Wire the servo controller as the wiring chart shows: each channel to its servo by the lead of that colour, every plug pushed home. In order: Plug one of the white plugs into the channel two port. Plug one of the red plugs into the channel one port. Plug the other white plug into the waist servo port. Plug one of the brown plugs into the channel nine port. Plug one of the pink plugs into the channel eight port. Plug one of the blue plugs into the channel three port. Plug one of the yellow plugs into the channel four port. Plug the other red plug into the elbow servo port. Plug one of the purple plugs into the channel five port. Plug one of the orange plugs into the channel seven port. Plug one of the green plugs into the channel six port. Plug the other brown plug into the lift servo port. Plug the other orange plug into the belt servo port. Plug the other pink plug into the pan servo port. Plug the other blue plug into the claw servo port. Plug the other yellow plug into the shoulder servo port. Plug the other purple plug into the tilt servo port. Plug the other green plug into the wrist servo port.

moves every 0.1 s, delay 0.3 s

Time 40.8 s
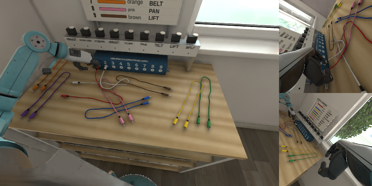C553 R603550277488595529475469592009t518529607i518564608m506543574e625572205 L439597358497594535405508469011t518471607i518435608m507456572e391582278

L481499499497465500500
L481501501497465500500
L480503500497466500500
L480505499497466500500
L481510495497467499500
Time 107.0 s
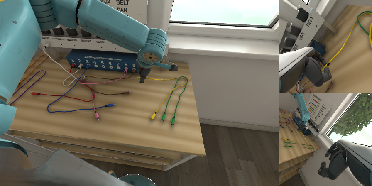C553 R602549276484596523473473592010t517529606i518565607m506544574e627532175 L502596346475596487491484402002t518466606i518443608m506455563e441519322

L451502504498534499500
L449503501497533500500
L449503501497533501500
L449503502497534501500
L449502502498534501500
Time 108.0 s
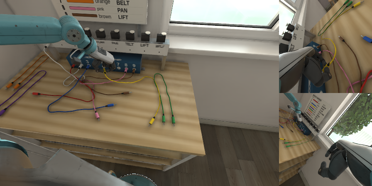C553 R602550276484596524473473592010t517529606i518565607m506544574e627532175 L454598355475596512405478478002t518466607i518444608m506455563e389531300

L490516520500509502500t500488493i502511494
L499517522500504501500t500489494i502510495
L502513518t500491495i502508495
L502508513t500494497i501506497
L501504506
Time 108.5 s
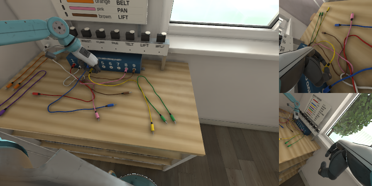C553 R602550276484596523473473592010t517529606i518565607m506544574e627532175 L440604362478596518404476511001t517466606i518444608m506455563e392533303

L500502502t501494497
hold
Li501506496
hold
hold
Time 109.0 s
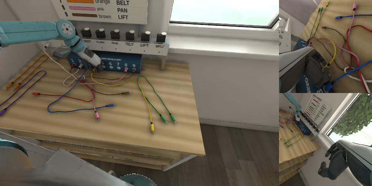C553 R602550276484596523473473592010t517529606i518565607m506544574e627532175 L441607367478596518404476511001t517466606i518444609m506455563e395534306

hold
hold
hold
hold
hold
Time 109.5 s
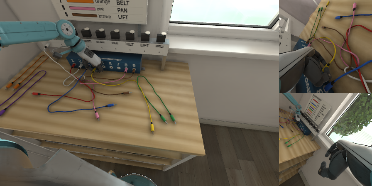C553 R602550276484596523473473592010t517529606i518565607m506544574e627532175 L441607367478596518404475511001t517466606i518443608m506455563e395534305

L500500502
L500499504
L501499505
L500500505
L500501504501500500500
L500501503503501500500
L500500502
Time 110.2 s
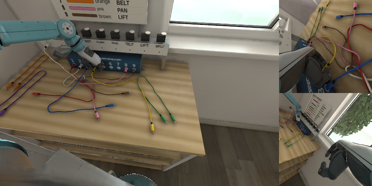C553 R602550276484596523473473592010t517529606i518565607m506544574e627532175 L441607368478596518404475511002t517466606i518443608m506455563e396534307

L500500502
hold
Lt500493496i501507496
Lt501491495i502508495
Lt501490495i502509495
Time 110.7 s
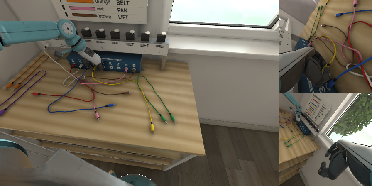C553 R602550276484596523473473592010t517529606i518565607m506544574e627532176 L441608369478595521404475512001t517466606i518444608m506455563e396534307

L500500501501501500500t501487493i503512493
L500500500504502499500
L500500501507503499500t500489494i502510494
L499500502506503499500t501487493i503512493
L500499504t500489494i502511494
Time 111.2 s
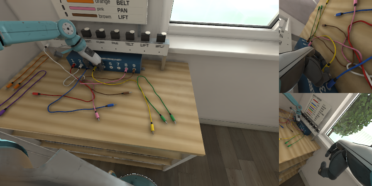C553 R602550276484596523473473592010t517529606i518565607m506544574e627532176 L441608370478595522404475512001t518466606i518444608m506455563e395534306

L500499506501500500500t501487493i503512493
L499500508501500500500t501485491i503514491
L499500509t502483489i504516489e506497506
L499500510t501481488i504518488
L499500509t501480487i504520486
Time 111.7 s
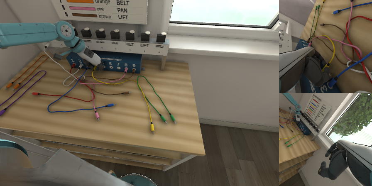C553 R602550276484596523473473592010t517529606i518565607m506544574e627532176 L441607371480594529404475514001t518466606i518444608m506455563e394535305

L499500507
hold
hold
L499500502t500484491i503516490
L500500500t500494497i501506497
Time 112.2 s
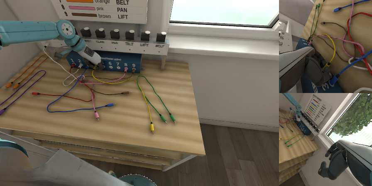C553 R602549276484596524473473592010t517529606i518565607m506544574e627532176 L441607373480593530404475514001t519465606i519443609m506455563e396534307

L500500500t500501500i500499500
L499499500t500502500
L498494496t500503500i500498500
L496487490499498500500t500503500i500497500
L490481480499492499500t500506500i500493499m500501502
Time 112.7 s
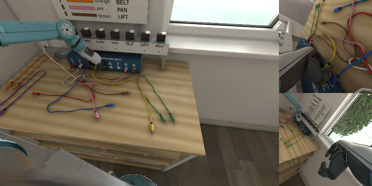C553 R602549276484596523473473592010t517529606i518565607m506544574e627532175 L441607372480593530404475514002t520465606i519443609m506455563e395533306

L483478471500486498500t499503500i499493499m500501506
L475481465500480497500i499496499m500502507
L469486464500475496500m500501507
L464492470500472496500t499500500m500500506
L461496476501471496500
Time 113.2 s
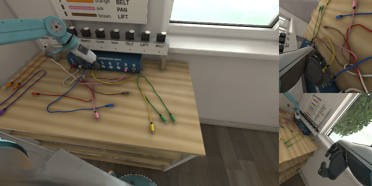C553 R602549276484596523473473592010t517529606i518565607m506544574e627532175 L436598363478594527403477499010t519471606i518435608m506456566e383535292

L459499481501470496500e485526454
L458500484502469496500m500500501e490524458
L458500485503469496500e493520458
L457500484503469497500e496517460
L458500484503469497500e499516463
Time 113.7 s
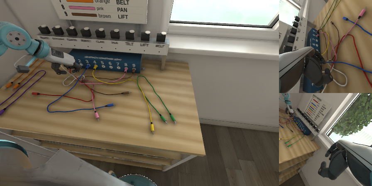C553 R602549276484596523473473592010t517529606i518565607m506544574e627532175 L415595348474595516415485449010t518471606i518435608m506457573e372548266

L458501485503469498500e501514467
L459503485504470498500e503513470
L462505485504472499500e504513472
L467510486503475500500
L474514488503480500500
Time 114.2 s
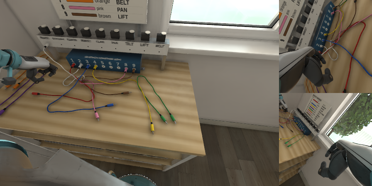C553 R602549276484596523473473592010t517529606i518565607m506544574e627532175 L393596339473596507456494410010t518471606i518435608m506457574e372556246

L483515491502487500500
L490511494501492500500
L495506497
hold
hold
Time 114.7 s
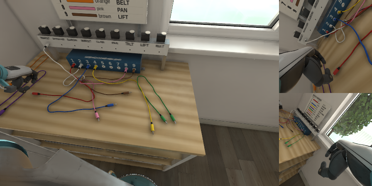C553 R602549276484596523473473592010t517529606i518565607m506544574e627532175 L379602333473596502491499400010t518471606i518435608m506457574e374560237

hold
L501508500
L501516499501502500500e503507497
L501521498
L501521499
L500516500500501501500
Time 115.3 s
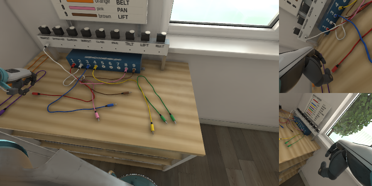C553 R602549276484596523473473592010t517529606i518565607m506544574e627532175 L378605332473596501493499400010t518471606i518435608m506457574e374561236

L500511500
L500505500
hold
L500500500
hold
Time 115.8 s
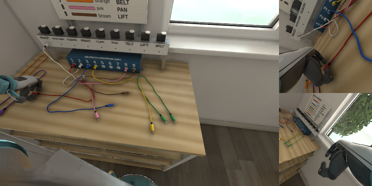C553 R602549276484596523473473592010t517529606i518565607m506544574e627532175 L378613332472596502491500400010t518471606i518435608m506457574e375563236

Lt500498500i500503500
L501501500t500495500i500505500
Li500505500
L501500500i501505500
L501500500i501505500
Lt500499500i501505500
Lt500502500i500501500
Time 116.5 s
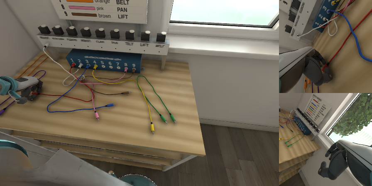C553 R602549276484596523473473592010t517529606i518565607m506544574e627532175 L378613332472596502491500400003t518467606i518439608m506457574e375563236

Lt500497498i500504497m500500499
L500500500t501492496i501508495m500500497
L500495500t501488494i502510494
L500489500m500500497
L500482500t501489495i502510495m500500497e499497500
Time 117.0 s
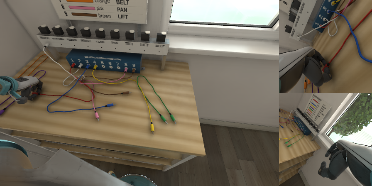C553 R602549276484596523473473592010t517529606i518565607m506544574e627532175 L379613332472596503491500400002t518467606i519443608m506457574e375563236

L500478500t501494497i501507497m500500497e499497501
L500480500t500495498i500506498m500500497e499498500
L500486500m500500497
L500493500m500500497
L500498500m500500497
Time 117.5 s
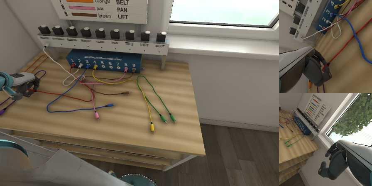C553 R602549276484596523473473592010t517529606i518565607m506544574e627532175 L379605332472596503491500400000t518465606i519444608m506457568e374561236

hold
hold
Lm500499499
hold
L501498502500502499500
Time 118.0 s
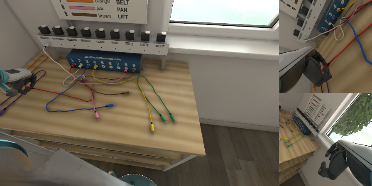C553 R602549276484596523473473592010t517529606i518565607m506544574e627532175 L379603332472596503491500400000t518465606i518444608m506457564e374561236

L504494505499507499500
L510487509498514499500
L515481514497522498500e494487517
L519476519496527498500e494487526
L521473521496530498500i501506496m500499499e495486532
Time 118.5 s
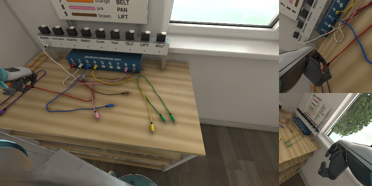C553 R602549276484596523473473592010t517529606i518565607m506544574e627532175 L381600334473596504480499402001t518465606i518444608m506456563e373558238

L521472522495531498500t501493496i502507495e497486538
L521472521495531499500t501492496i502509495
L523475522495531500500t501490495i502510494
L524480523495531500500t501489494i502511493
L526487525495531501500t501488494i502512493
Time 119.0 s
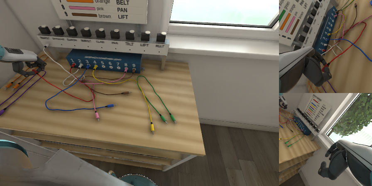C553 R602549276485596523473473592010t517529606i518565607m506544574e627532175 L392586345480598509432493427001t518465606i519444608m506455563e371551256

L528495527495531501500
L529501528496531502500
L529504528496531503500
L527505529497527503500
L522506530498521503500
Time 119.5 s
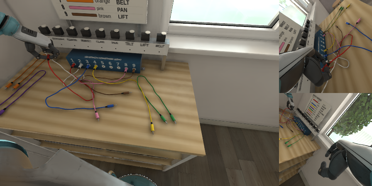C553 R602549276485596523473473592010t517529606i518565607m506544574e627532175 L406580359484598510404487477001t518465606i519444608m506455562e377537283

L515507529499514502500e535488539
L510508528500507501500
L505506524
L502505517
L500503510500500500500t501490494i502510493
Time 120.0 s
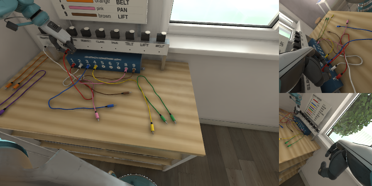C553 R602549276485596523473473592010t517529606i518565607m506544574e627532175 L416584374484598511402483511001t518465606i519444608m506455562e395530305

L500501505t500494497i501507496
Lt500495498i501505497
hold
hold
hold
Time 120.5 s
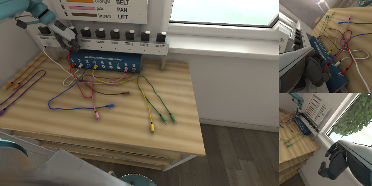C553 R602549276484596523473473592010t517529606i518565607m506544574e627532175 L417585379484598511402483511001t518465606i519444608m506455562e402531311

hold
L499501502
L499501504
L500501504
L501501504
L500500504502501500500
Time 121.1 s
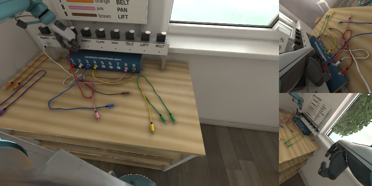C553 R602549276484596523473473592010t517529606i518565607m506544574e627532175 L417586380484598511402483511001t518465606i519444608m506455562e403531312

L500500504504502500500
L499500502504501500500
L500500501
L500500501501500500500t501494497i502507496
Li501506496
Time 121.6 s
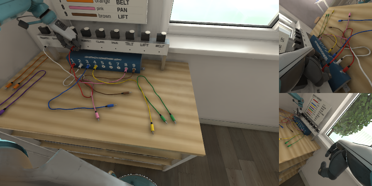C553 R602549276484596523473473592010t517529606i518565607m506544574e627532175 L417586382485598516402483512001t518465606i519444608m506455562e403531312

Lt500493496i501507495
Lt500492496i501508495
Lt501491495i502510494
L500500501501500499500t501487494i503513492
L499500501507502499500t502481489i504518487m500500501
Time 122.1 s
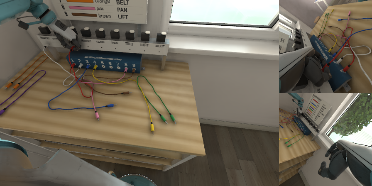C553 R602549276484596523473473592010t517529606i518565607m506544574e627532175 L417586382484597517402482512001t518465606i519444608m506455562e402531311

L499499501512504498500t502481488
L500498502511503498500t502480488i505520486
L500498503506502499500
L500498506m500500499
L500498507
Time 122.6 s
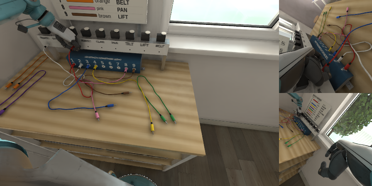C553 R602549276484596523473473592010t517529606i518565607m506544574e627532176 L417586383487595529402483514000t518464606i519444608m506455563e396532306

L500498509
L500499510
L500499509
L500500507
hold
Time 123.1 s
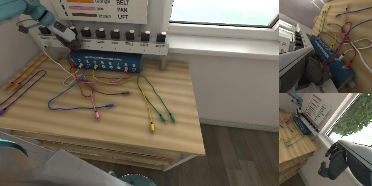C553 R602549276484596524473473592010t517529606i518565607m506544574e627532176 L417586386488594530403482515000t519464606i518443609m506455562e398532308

hold
L500500503t501485491i504516489
L500500500t500495497i501506497
L500500500500500500500t500501500i500499500
L500499500t500501500
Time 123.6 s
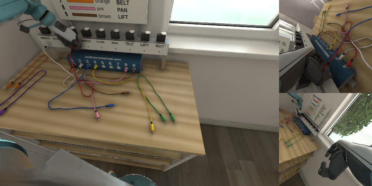C553 R602549276484596524473473592010t517529606i518565607m506544574e627532176 L417586386487594530403482515000t519464606i518443609m506455562e399532309

L499495497500499500500t501502500i500498500
L496489490500496499500t500502500i500498500
L491485477499490499500t500506501i499493499m500501502
L486485466499482498500t499505501i499493499m500501506
L482491457500474497500t499503500i500495499
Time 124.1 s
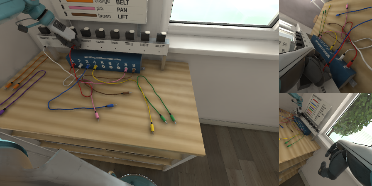C553 R602549276484596523473473592010t517529606i518565607m506544574e627532175 L416583383487594531402483512004t519466606i518441609m506455562e395531305

L479497453500469497500i500499500m500500506
L478502454500467497500t499500500i500501500m500500506
L477504459501467496500e480531446
L476506466501467496500m500500504e487529454
L476508472501466497500m500500502e492523459
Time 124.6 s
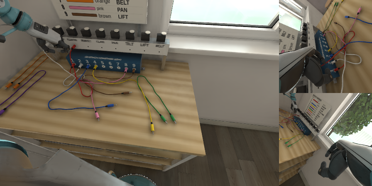C553 R602549276484596523473473592010t517529606i518565607m506544574e627532175 L406580361478595523407486466010t518471606i518435608m506456570e375539278

L474509475501466498500e495516463
L474508476502466498500e498514467
L474508477502466498500e500515469
L474509476502466498500
L474509476503467499500
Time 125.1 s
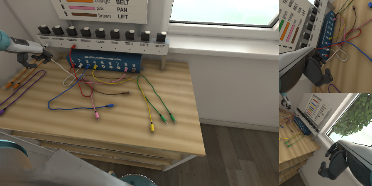C553 R602549276484596523473473592010t517529606i518565607m506544574e627532175 L393583345472595510445493417010t518471607i518435608m506456574e371551255

L474509476503467499500
L474509476503466499500e504509480
L474509476502466500500e504511483
L475509476502466501500e504510487
L475509476503466501500
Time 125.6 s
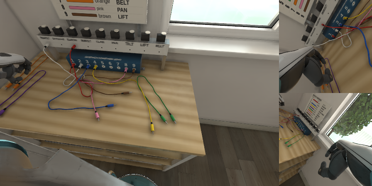C553 R602549276484596523473473592010t517529606i518565607m506544574e627532175 L379588332472596498504499400010t518471607i518435608m506456574e372557241

L474509476503466501500
L474510475502467502500e503506495
L475510476502467502500
L477512477502468502500
L479516478501471502500e498494500
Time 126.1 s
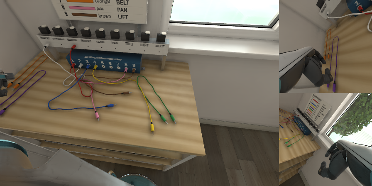C553 R602549276484596523473473592010t517529606i518565607m506544574e627532175 L365593318476596486561504421010t518471607i518435608m506456574e374561235

L482518480500475502500e496488501
L487516486500482502500e496488502
L492511492500489502500e497491503
L497506496500494501500e498495501
L499502498
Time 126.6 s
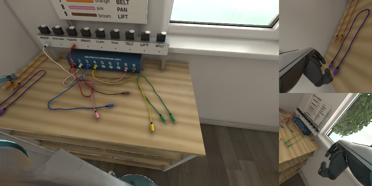C553 R602549276484596523473473592010t517529606i518565607m506544574e627532175 L355601307482596478591508460010t518471607i518435608m506456574e374558235

hold
hold
L501508501500496500500t500499499i500502499
L502516501500492500500t500495498i501505498m500500498e498499511
L503520501500492500500t500499499i500502499m499500500e496492512
L502521500500494499500t500495499i501504499m500500498
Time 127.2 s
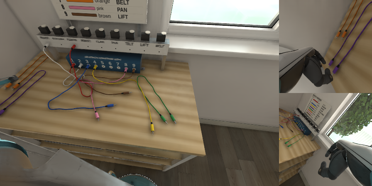C553 R602549276484596523473473592010t517529606i518565607m506544574e627532175 L354603305482596477593509465010t518471607i517435608m506456574e373557236

L501517500500496499500t500501501i500500501m500500501
L500510501t500498499i500503499m500500499
L500505500t500502501i500498501m500500502
Li500498501
hold
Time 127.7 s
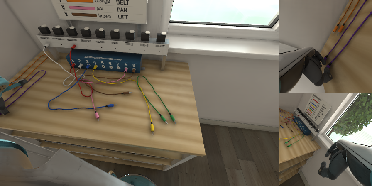C553 R602549276484596523473473592010t517529606i518565607m506544574e627532175 L355612306485596475597508476004t518467605i518439607m506456573e372556240

hold
hold
hold
Li500501500
L500500501t500495500i500505500
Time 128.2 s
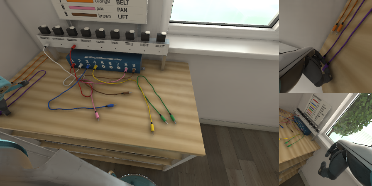C553 R602549276484596523473473592010t517529606i518565607m506544574e627532175 L355613306486596475597508476007t518468606i518437608m506456574e372556241

L501501502
Li500505500
Lt500501500i500501499
Lt501499498i501505497m500500499
Lt501493496i502509495m500500497
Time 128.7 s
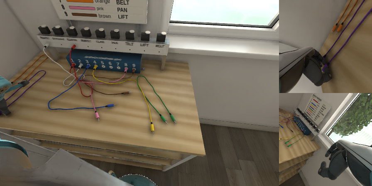C553 R602549276484596523473473592010t517529606i518565607m506544574e627532175 L355613306486596475597508476001t518465606i518441608m506456574e372556241

Lt501489494i502511494
L500499500m500500497
L500495500t501491496i502508496m500500497
L500489500t500495498i501505498m500500497
L500482500m500500497
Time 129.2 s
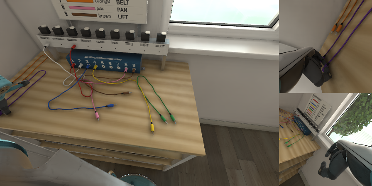C553 R602549276484596523473473592010t517529606i518565607m506544574e627532175 L355613306486596475597508476000t518465606i519443607m506456572e372556241

L500478500m500500497
L500481500m500500497
L500486500
L500493500m500500497
hold
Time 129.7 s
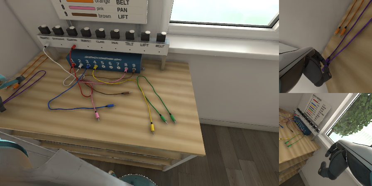C553 R602549276484596523473473592010t517529606i518565607m506544574e627532175 L355605306486596475597508476000t518465606i519443608m506456567e372554240

L500500500
Lm500499498
L500499501500501500500
L504499504500505500500
L510498508500511499500
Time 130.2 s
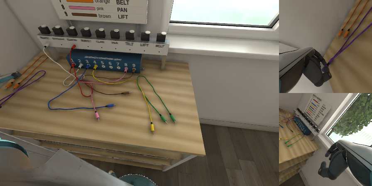C553 R602549276484596523473473592010t517529606i518565607m506544574e627532175 L355603306486596475597508476000t518465606i519443608m506456563e372554240

L518496514500519498500
L524494520501526497500
L528493524500530497500
L530493524499532497500i501506497
L531493525499533497500e500498501
